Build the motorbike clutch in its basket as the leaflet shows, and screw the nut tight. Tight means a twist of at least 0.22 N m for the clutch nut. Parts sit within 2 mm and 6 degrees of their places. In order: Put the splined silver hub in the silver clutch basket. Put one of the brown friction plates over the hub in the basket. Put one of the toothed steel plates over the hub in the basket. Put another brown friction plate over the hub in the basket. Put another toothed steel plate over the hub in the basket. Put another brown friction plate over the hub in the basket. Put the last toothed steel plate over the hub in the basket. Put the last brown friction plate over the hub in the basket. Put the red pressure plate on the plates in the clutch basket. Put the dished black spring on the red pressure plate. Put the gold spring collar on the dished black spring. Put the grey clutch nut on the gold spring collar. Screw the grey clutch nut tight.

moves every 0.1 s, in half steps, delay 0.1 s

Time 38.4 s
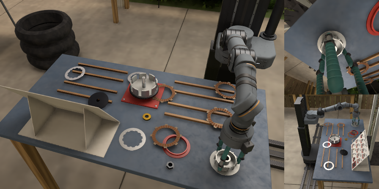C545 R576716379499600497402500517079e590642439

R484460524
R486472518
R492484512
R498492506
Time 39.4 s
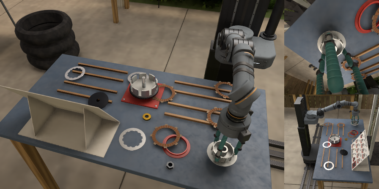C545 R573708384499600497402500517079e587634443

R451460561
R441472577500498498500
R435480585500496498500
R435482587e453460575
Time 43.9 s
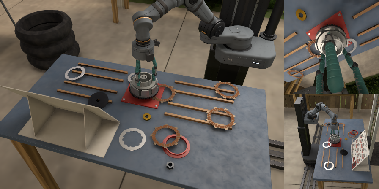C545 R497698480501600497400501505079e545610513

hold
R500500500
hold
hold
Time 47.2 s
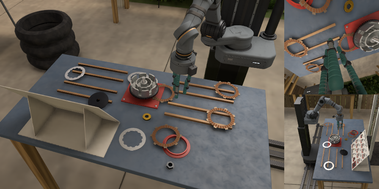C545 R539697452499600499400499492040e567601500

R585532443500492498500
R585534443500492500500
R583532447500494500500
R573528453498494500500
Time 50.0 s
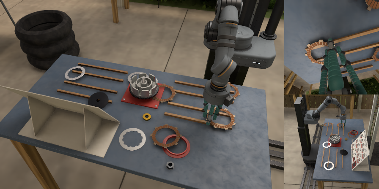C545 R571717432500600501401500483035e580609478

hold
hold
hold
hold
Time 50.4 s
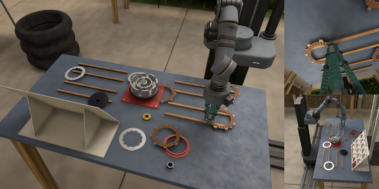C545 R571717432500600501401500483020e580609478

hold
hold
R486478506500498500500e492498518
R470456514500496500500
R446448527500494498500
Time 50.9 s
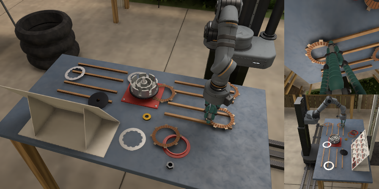C545 R570716432500600501402500483020e579609480

R426454537500492500500
R414460541500492500500
R411466543500492500500
R409468543502490500500
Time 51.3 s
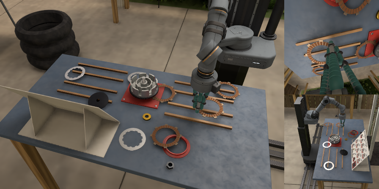C545 R555705440500600500403500477020e573605489

R409468543502490500500
R409468543500492500500
R409468543500492502500
R411468543500490502500
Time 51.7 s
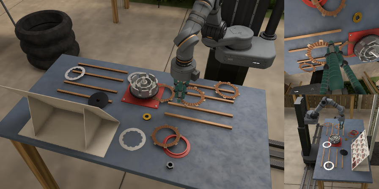C545 R535698449501600500405501470020e564604496

R411470543502490502500
R411470543502492500500
R409470543500492500500
R407476543500490502500
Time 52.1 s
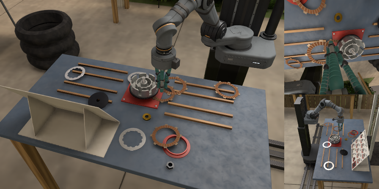C545 R515691459501600501407501464020e555606500

R407484543500490502500
R407500543500490502500
R414516541500490502500
R432534533
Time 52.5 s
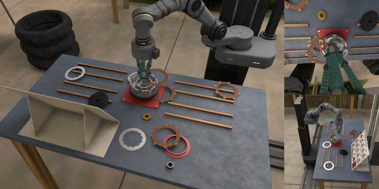C545 R495687469501600500410501457020e543614502

R454546521500496502500
R478540508
R494524500
R500512500
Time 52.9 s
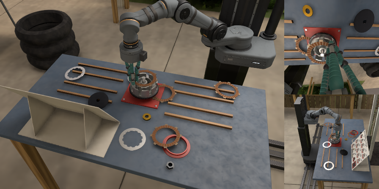C545 R485696474501600500411501453020e535621502

R500506500500500500500
hold
hold
hold
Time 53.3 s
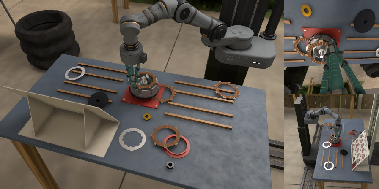C545 R484697474501600500411501453019e535621503

hold
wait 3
R502508500
R502516498
R502514498e498508504
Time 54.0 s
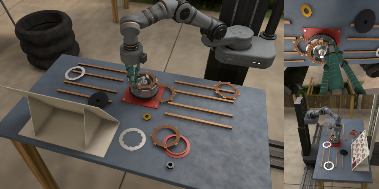C545 R485698474501600500411501453020e535621503

R500506500
hold
hold
hold
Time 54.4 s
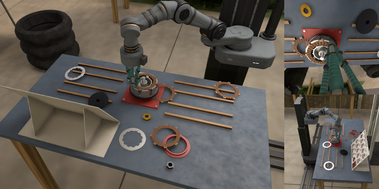C545 R485700474501600500411501453020e535622503

R500500500500500500516
hold
hold
hold
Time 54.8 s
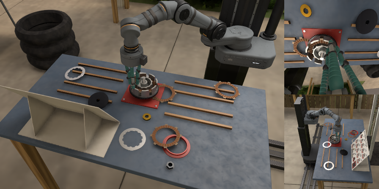C545 R485700474501600500411501453029e535622503

hold
hold
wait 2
R502470504500502500500
R504442508500508500500
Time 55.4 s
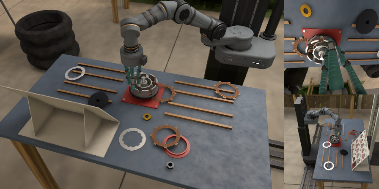C545 R485699474501600500411501454036e535622503

R510440518500520500500
R516458528498532498506
R518478536498538496500
R518492536498538496500
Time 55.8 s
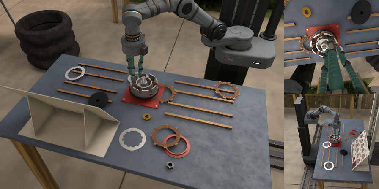C545 R487688478501600499404500470037e538617506

R516500534498536498500
R518504534498538498500
R518504534498538498500
R516506534498536498500
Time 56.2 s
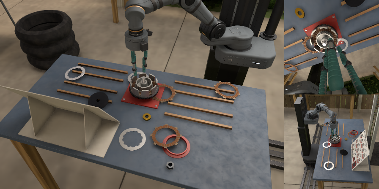C545 R491688486502600497400502499042e542611513

R518510534496536498500
R518512534496538498500
R516512534498538498500
R516512534498536496500
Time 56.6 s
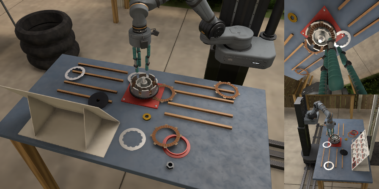C545 R494690493501600494404503528042e546606520

R516512532498536496500
R516514536498538498500e514486532
R518514534498538498500
R518518536496538498500
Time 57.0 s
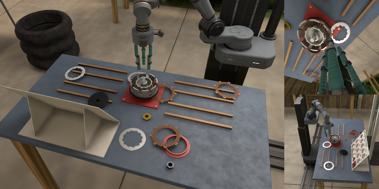C545 R498693501501600492416505554042e549602526

R516534534496536498500
R516550532498536498500
R514562530498532498500
R512566524498526498500
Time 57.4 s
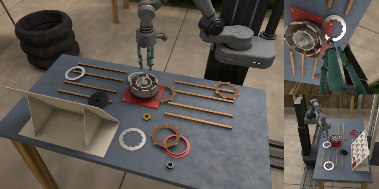C545 R501702508500599490434508575042e551601531

R508550516500516500500
R504530506500508500500
R502514502
R500506502
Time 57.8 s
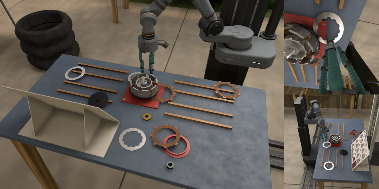C545 R503712511500599489443509581042e548602532

R500502500
hold
hold
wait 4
R498520498
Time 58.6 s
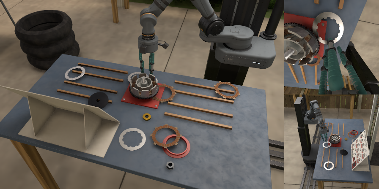C545 R503712511500599489442509581042e548602532

R498536496500502500500
R498534496
R498522498
R500512500
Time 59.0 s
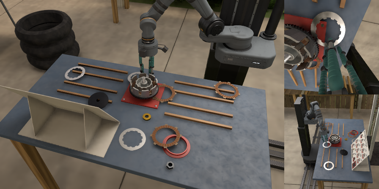C545 R503718510500599489443509582042e545605531

R500506500
hold
R498502498500500500470
hold
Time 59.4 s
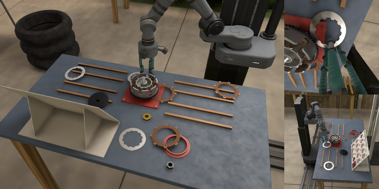C545 R503719510500599489443508582042e544605530

hold
R500502498
hold
hold
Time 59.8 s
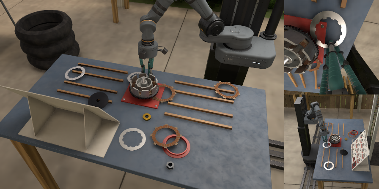C545 R502720510500599489443508582025e544606530

hold
hold
hold
hold
R500492502504500498500
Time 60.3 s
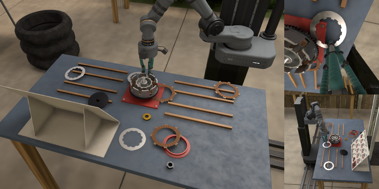C545 R503720510500599489443509582024e544605530

R498486504510500498500
R498482502512500498500
R498482504510500498500
R494486518508500500500
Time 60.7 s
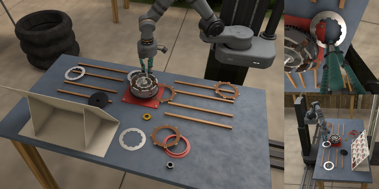C545 R502717511501600496443504582024e544605528

R492484532506500500500
R494452526
R498418508
R506406480502502500500
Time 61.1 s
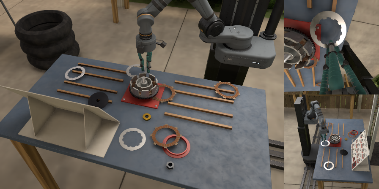C545 R501709516501600499443502582024e547603530

R513412454502506500500
R519432426500508498500
R525454406500510498500
R529474394500512498500
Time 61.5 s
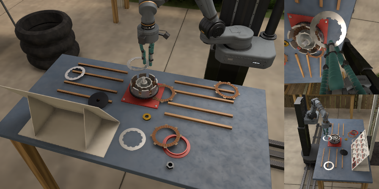C545 R504691504501600499447501585023e555599527

R529492394500512500500
R525516408500510500500
R519534430498506500500
R510534458498504500500
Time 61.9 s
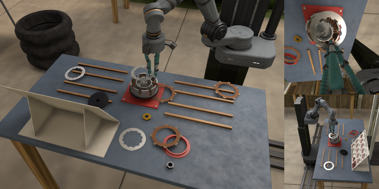C545 R510692483502600500455501589023e556600514

R504524482e494508494
R502512494
R500504500
R500502500
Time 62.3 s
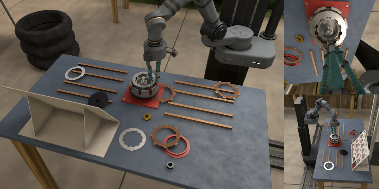C545 R511697479502600500456501590023e555602510

hold
hold
hold
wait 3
R498506502498498504500
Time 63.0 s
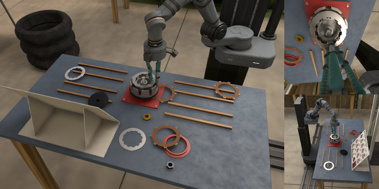C545 R511697479502600500456501590023e555602510

R498512504498496506500
R498510504
R500508502
R500506500
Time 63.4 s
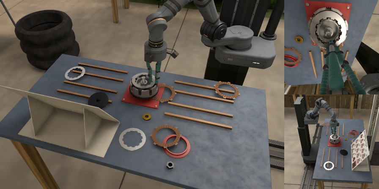C545 R510699480500600499454501589023e556601511

R500504500
hold
hold
hold
R500500500500500500515
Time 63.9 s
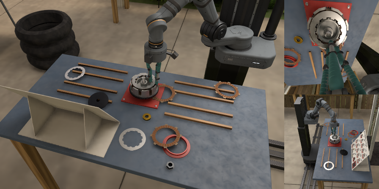C545 R510700480500600499454501589023e555602511

hold
hold
hold
R500500500
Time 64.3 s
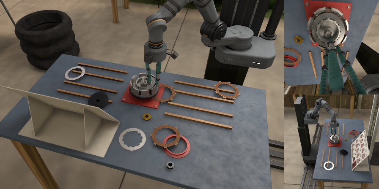C545 R510700480500600499454501589038e555602511

hold
hold
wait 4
R506490498
R512482494
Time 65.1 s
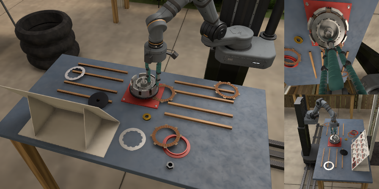C545 R510700480500600499454501589039e555602511

R522488488
R528498486
R524500486
R516502492
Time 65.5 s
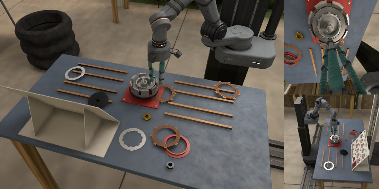C545 R515697478500600499454501589039e559600511

R508506496
R504508498
R500510500
R500512500
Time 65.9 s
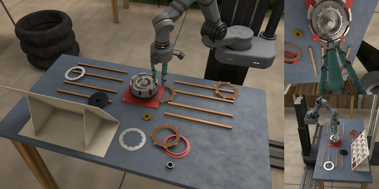C545 R517699477500600499454501589039e560599510

R500510500
R500510500
R500508500
R500506500
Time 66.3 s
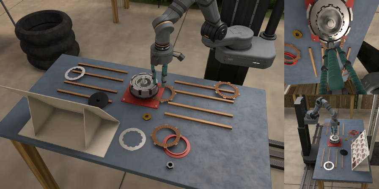C545 R517700476499600499454501589038e559600509

hold
hold
R500496500
R500488500
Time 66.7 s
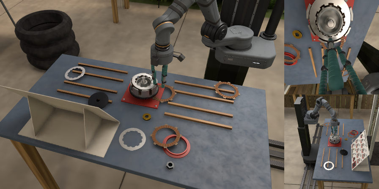C545 R517701476499600499454501589038e559600509

R498488500
R500492500
R500494500
hold
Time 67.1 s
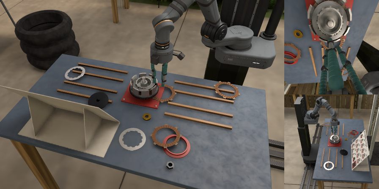C545 R517699476500600499454501589039e560599510

hold
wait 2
R496500500
R494502500
R496504500
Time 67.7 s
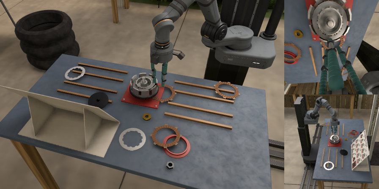C545 R517698476500600499454501589039e559600510

R500504500
R504504500
R504504498
R502504498
